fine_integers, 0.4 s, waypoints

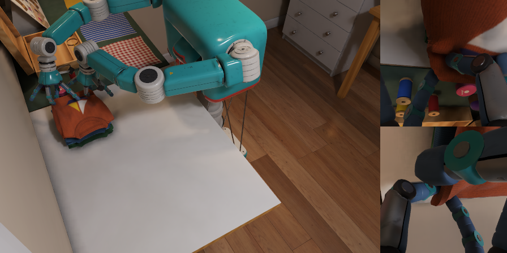R 648 -116 72, 18 36 -92, 46 79 40, 11, tips 0 -13 123, 94 0 111, 0 12 123, -92 0 112. L 515 -104 74, 15 -17 -97, 53 85 -7, 12, tips 0 12 123, 91 0 113, 0 -13 123, -91 0 113. Base. Camera 618 933 982, -31 -57 -76, -88 48 0
64812,-11608,7201,7796,28973,6183,1135,0,-1270,12318,9399,0,11057,0,1204,12284,-9177,0,11218,51474,-10363,7399,8022,28331,-1839,1203,0,1229,12336,9058,0,11318,0,-1314,12335,-9059,0,11345,0,0,0

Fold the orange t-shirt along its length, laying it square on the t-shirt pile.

64697,-12339,7342,7869,29023,5739,4317,0,-2871,12307,9597,0,10919,0,2895,12272,-9612,0,10841,51490,-11183,7484,7844,28023,-1778,4288,0,2847,12290,9625,0,10859,0,-2891,12293,-9423,0,11010,16,0,0
